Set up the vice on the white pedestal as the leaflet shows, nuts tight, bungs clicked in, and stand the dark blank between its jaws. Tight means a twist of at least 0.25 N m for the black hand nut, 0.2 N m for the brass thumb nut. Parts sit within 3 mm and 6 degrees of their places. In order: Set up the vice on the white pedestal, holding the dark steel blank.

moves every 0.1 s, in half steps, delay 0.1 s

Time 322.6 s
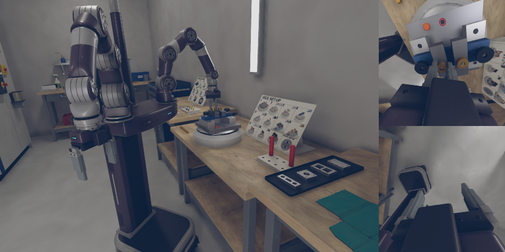C518 R431575390500600501451501413094e425468438 L538585596501600500599500484024e503470578

L497500499500620500500
L497500499500620500500
L497500499500622500500
L498500501500620500500
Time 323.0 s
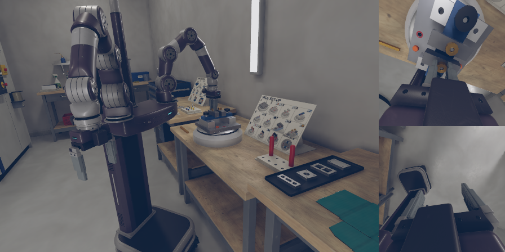C518 R431575390500600501451501413094e425468438 L539585596501600500549500413024e503470578

L496500502500620500500
L496500502500620500500
L496500502500622500500
L496500502500622500500
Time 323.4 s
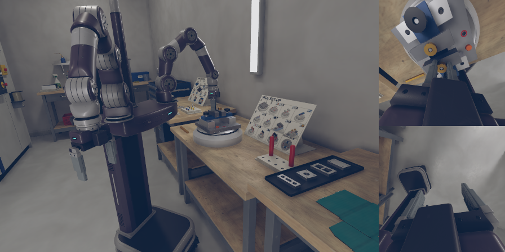C518 R431575390500600501451501413094e425468438 L539585595501600500463501407024e503470578

L496500502500620500500
L497500503500620500500
L497500503500620500500
L497500503500622500500
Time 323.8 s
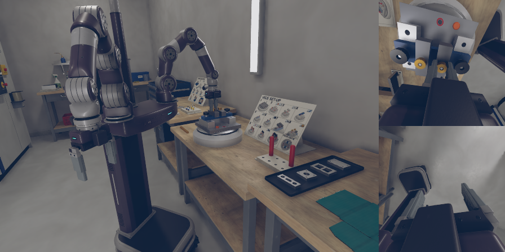C518 R431575390500600501451501413094e425468438 L538585595501600500404501471024e503470578

L497500503500622500500
L499500503500620500500
L499500503500620500500
L499500503500594500500
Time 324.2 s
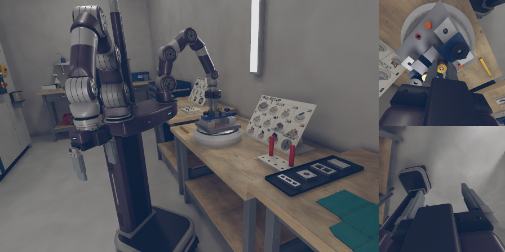C518 R431575390500600501451501413094e425468438 L538585595501600500418500557024e503470578

L499500503500546500500
hold
hold
L499500503500500500510
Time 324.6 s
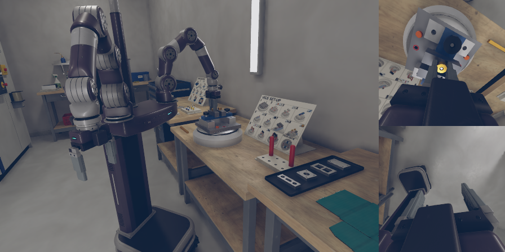C518 R431575390500600501451501413094e425468438 L538585595500600500440500580024e503470578

hold
hold
hold
L500498500500492500500
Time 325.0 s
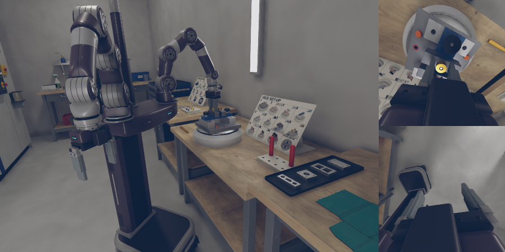C518 R431575390500600501451501413094e425468438 L538585596500600500440500580034e503470578

L500498500500450500500
L500498500500406500500
L498500501500384500500
L498500501500380500500
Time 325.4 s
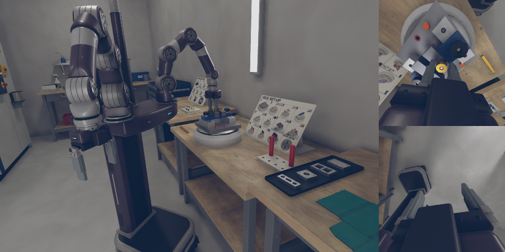C518 R431575390500600501451501413094e425468438 L538585595501600500410501544034e503470578

L498498501501378502500
L500498500501378502500
L500500500500380500500
L501500502500380500500
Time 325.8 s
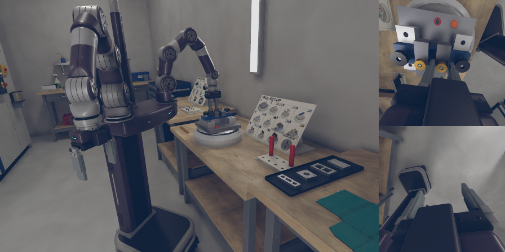C518 R431575390500600501451501413094e425468438 L538585595500600500410500456034e503470578

L499498503500380500500
L498498501500380500500
L498500501500380500500
L500500500500380500500
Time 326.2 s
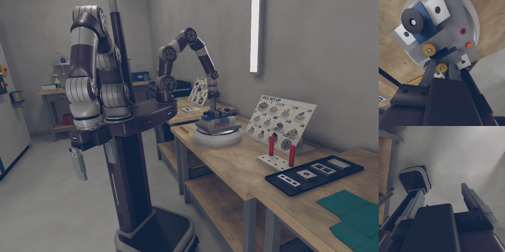C518 R431575390500600501451501413094e425468438 L538585596500600500478500403034e503470578

L500500500500380500500
L500498500500380500500
L498498501500378500500
L498498501500380500500
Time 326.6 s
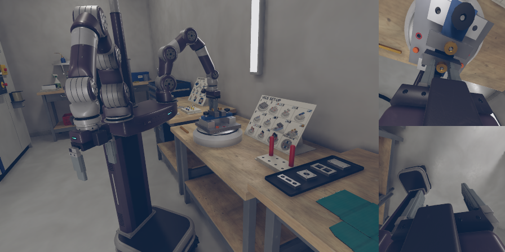C518 R431575390500600501451501413094e425468438 L538585596500600500562500422034e503470578

L498500501500380500500
L500500500500380500500
L500500500500380500500
L500498500500378500500
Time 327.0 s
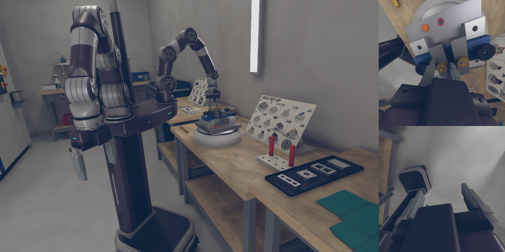C518 R431575390500600501451501413094e425468438 L538585596500600500600500500034e503470578

L498498501502380499500
L498498501502380499500
L498500501499380498500
L500500500499380498500
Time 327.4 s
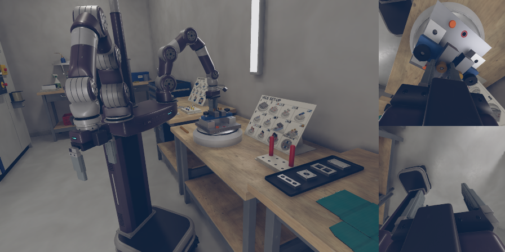C518 R431575390500600501451501413094e425468438 L538585595500600500562500578034e503470578

L500498500500380500500
L498498501500386500466
L498500501500428500500
hold
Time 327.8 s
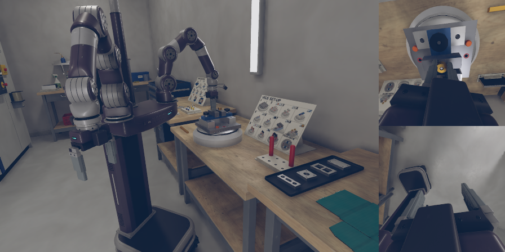C518 R431575390500600501451501413094e425468438 L538585595501600500484500599024e503470578

hold
L499500503500508500500
L499500503500550500500
L499500503500596500500
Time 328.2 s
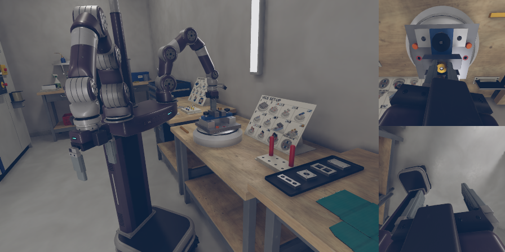C518 R431575390500600501451501413094e425468438 L538585595501600500486500599024e503470578

L499500503500616500500
L498500501500620500500
L498500501500622500500
L498500501500620500500
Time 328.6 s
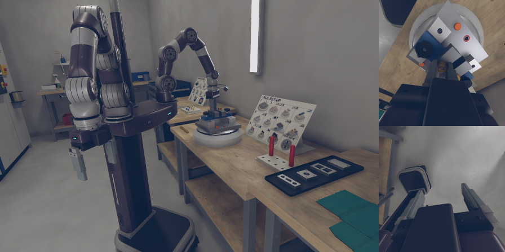C518 R431575390500600501451501413094e425468438 L538585595500600500566500576024e503470578

L498500501500620500500
L498500501500622500500
L498500501500620500500
L498500501500620500500
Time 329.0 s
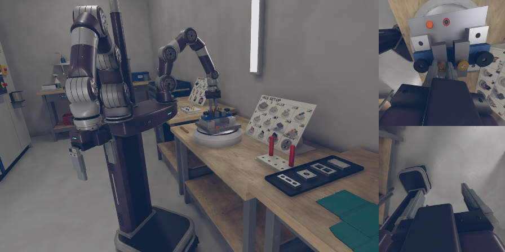C518 R431575390500600501451501413094e425468438 L538585596500600500600500496024e503470578

L498500501500620500500
L498500501500620500500
L498500501500622500500
L498500501500620500500
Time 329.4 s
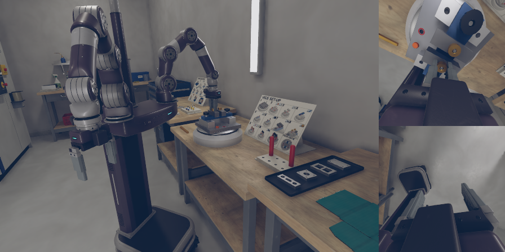C518 R431575390500600501451501413094e425468438 L538585595500600500559500419024e503470578

L498500501500620500500
L498500501500622500500
L498500501500622500500
L498500501500612500500
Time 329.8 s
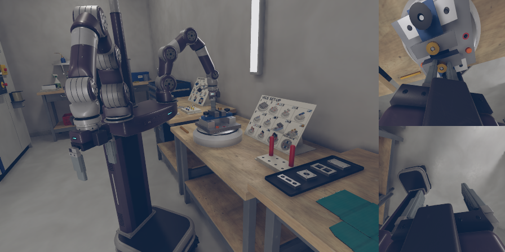C518 R431575390500600501451501413094e425468438 L538585595501600500473501404024e503470578

L498500501500570500500
L498500501500526500500
hold
hold
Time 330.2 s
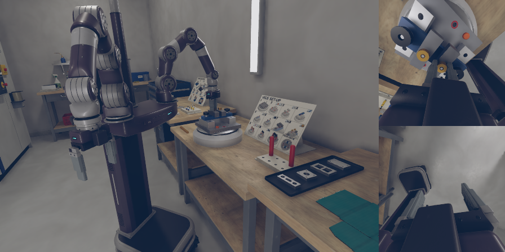C518 R431575390500600501451501413094e425468438 L538585595501600500436501423024e503470578

L498500501500528500500
L498500501500556500500
L499500503500564500500
L499500503500564500500
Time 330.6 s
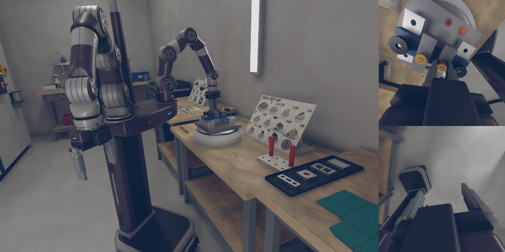C518 R431575390500600501451501413094e425468438 L538585595501600500418501443024e503470578

L499500503500564500500
L499500503500564500500
L499500503500564500500
L499500503500562500500
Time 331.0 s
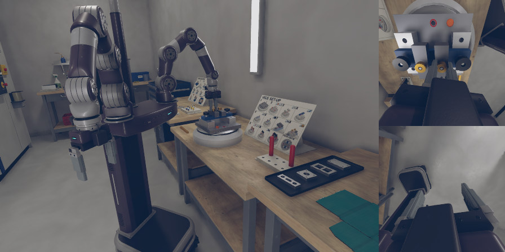C518 R431575390500600501451501413094e425468438 L538585595501600500401501487024e503470578

L499500503500562500500
L499500503500564500500
L499500503500566500500
L498500501500560500500
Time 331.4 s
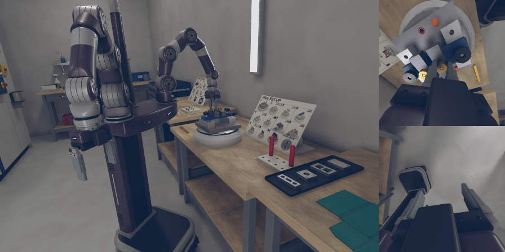C518 R431575390500600501451501413094e425468438 L538585596501600500405500532025e503470578

L498500501500538500500
hold
hold
hold
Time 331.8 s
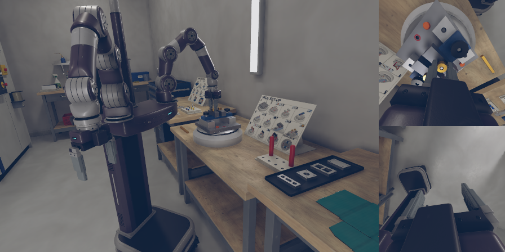C518 R431575390500600501451501413094e425468438 L538585596501600500415500553024e503470578

L498500501500518500500
L498500501500534500500
L498498501500526500500
hold
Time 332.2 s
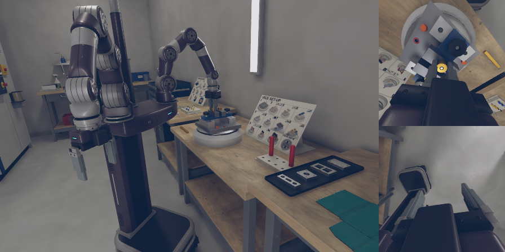C518 R431575390500600501451501413094e425468438 L538585596501600500423500564024e503470578

hold
L498498501500502500510
hold
hold
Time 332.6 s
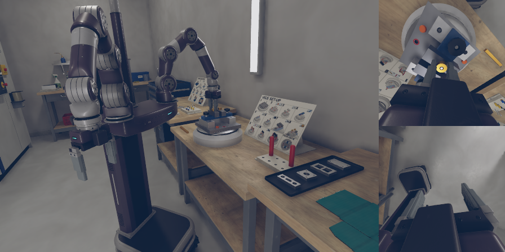C518 R431575390500600501451501413094e425468438 L538585596500600500424500566034e503470578

hold
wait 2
L498478501
L496456502
L489444509500494500500
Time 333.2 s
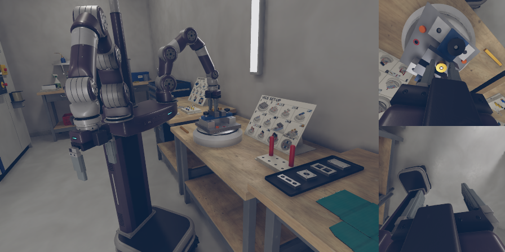C518 R431575390500600501451501413094e425468438 L538583596500600500425500566034e502469578

L475448519500484500500
L455472534500470500500
L437500547498458501500
L431526554499454503500
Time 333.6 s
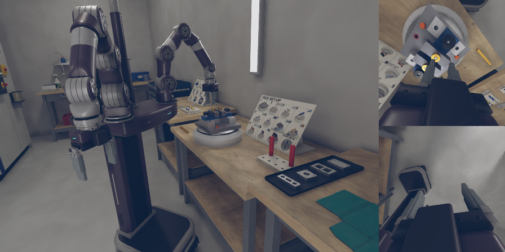C518 R431575390500600501451501413094e425468438 L533574599501600501418501557034e494464576

L431546554501454502500
L434560551503456501500
L437566547501458502500
L441570546501460502500
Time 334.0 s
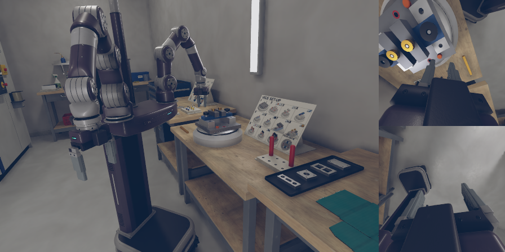C518 R430575390500600501451501413094e425468438 L519582611501600500403501526034e491467584

L443574545503460501500
L444578543503460501500
L445580540503462501500
L449582538503466501500
